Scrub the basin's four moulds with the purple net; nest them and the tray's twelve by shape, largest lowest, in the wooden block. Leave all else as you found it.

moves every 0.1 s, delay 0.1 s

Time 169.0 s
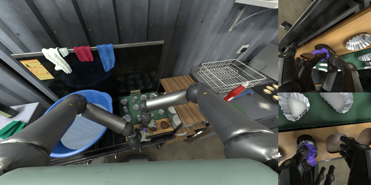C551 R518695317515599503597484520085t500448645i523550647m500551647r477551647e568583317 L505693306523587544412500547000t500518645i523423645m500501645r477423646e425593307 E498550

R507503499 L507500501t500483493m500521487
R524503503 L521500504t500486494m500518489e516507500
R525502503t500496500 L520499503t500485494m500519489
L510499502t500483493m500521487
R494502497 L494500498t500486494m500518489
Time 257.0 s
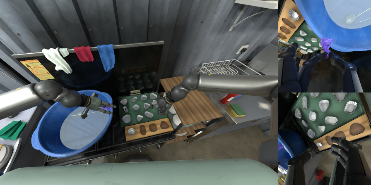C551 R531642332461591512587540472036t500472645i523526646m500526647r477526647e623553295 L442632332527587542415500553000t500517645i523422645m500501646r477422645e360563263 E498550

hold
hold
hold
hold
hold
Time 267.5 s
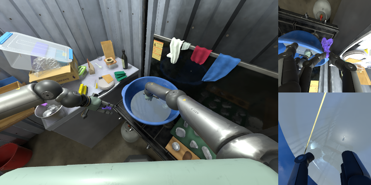C551 R528699397513591538470540414002t500488645i523508647m500508647r477508647e545591312 L442632332527587542415500553000t500517645i523422645m500501646r477422645e361563263 E498550

Rt500499500i500495500m500499500r500495500
Ri500495500m500500499r500495500
Rt500504498i500499499m500496498r500499499
Rt500509497i500498498m500494498r500498498
Rt500513494i500496497m500492497r500496497
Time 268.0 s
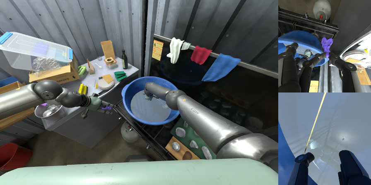C551 R528699397513591538470540414000t500490644i523502646m500507647r477502646e545591312 L442632332527587542415500553000t500517645i523422645m500501646r477422645e361563263 E498550

Rt500512495m500491497
R501497495
R499493491
R498492486
R496495482
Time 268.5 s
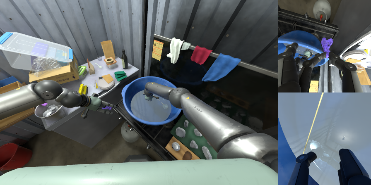C551 R527697394513591538470541414000t500492644i523501645m500507647r477500644e552588315 L442632332527587542415500553000t500517645i523422645m500501646r477422645e361563263 E498550

R495497480
R495497480
R496489484
R498477490
R500468494499500502500e517478508
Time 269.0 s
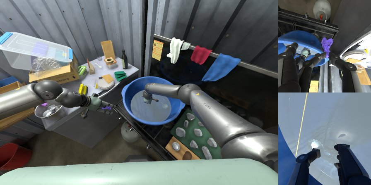C551 R524692386513591539470541414000t500492644i523501645m500507647r477500644e562583317 L442632332527587542415500553000t500517645i523422645m500501646r477422645e361563263 E498550

R501466492498500505500e523476507
R501466487496500512500
R501467482494500520500
R501471482493500522500
R501476484493500521500
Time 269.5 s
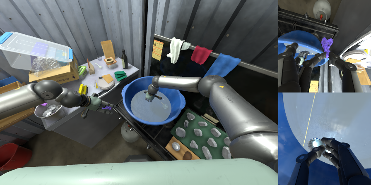C551 R524674379490594532462526411000t500492644i523501645m500507647r477500644e585572316 L442632332527587542415500553000t500517645i523422645m500501646r477422645e361563263 E498550

R499483488493500522500
R500488491493500524500
R502491493493500526500
R502492493493500526500
R502491493493500526500
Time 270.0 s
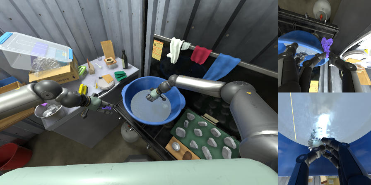C551 R523667374450584520457496410000t500492644i523501645m500507647r477500644e604576307 L442632332527587542415500553000t500517645i523422645m500501646r477422645e360563263 E498550

R502491493493500526500
R502492494493500526500
R501492494493500525500
R500494494495500518500
R501497497498499508500
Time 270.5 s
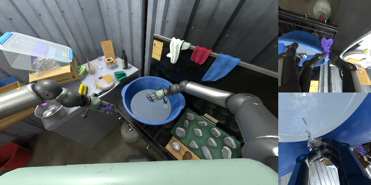C551 R522663371420559512464469412000t500492644i523501645m500507647r477500644e609583300 L442632332527587542415500553000t500517645i523422645m500501646r477422645e360563263 E498550

R500492499505493499500
R499482500513484493500
R499473500520476489500
R500468499525470486500
R501469495527468485500e493453517
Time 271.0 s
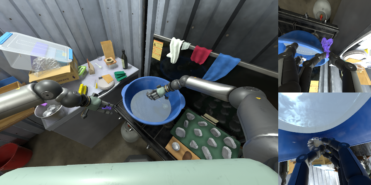C551 R522655371423564503488490401000t500492644i523501645m500507647r477500644e608576303 L442632332527587542415500553000t500517645i523422645m500501646r477422645e360563263 E498550

R502472489526468485500
R506478477525469486500
R508484466523471487500
R511489456523472488500
R512492451523472488500
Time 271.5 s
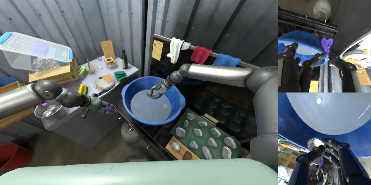C551 R525643360443582499546532417000t500492644i523501645m500507647r477500644e610554306 L442632332527587542415500553000t500517645i523422645m500501646r477422645e360563263 E498550

R512495449523472488500
R511496450522472488500
R509496458518477489500e512486488
R507497468514483492500e508490491
R504498480508489495500
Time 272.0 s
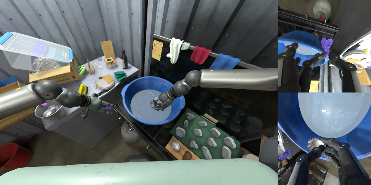C551 R531641336459591511584542464000t500492644i523501645m500507647r477500644e620545297 L442632332527587542415500553000t500517645i523422645m500501646r477422645e360563263 E498550

R502499491
R501499498500499500500
hold
hold
hold
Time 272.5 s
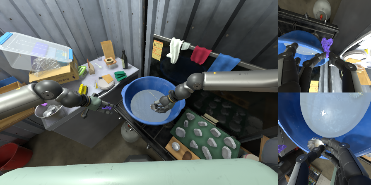C551 R532641332461591512587541472000t500492644i523501645m500507647r477500644e622544295 L442632332527587542415500553000t500517645i523422645m500501646r477422645e360563263 E498550

hold
B500500498
B500500492
B500500483
B500500473
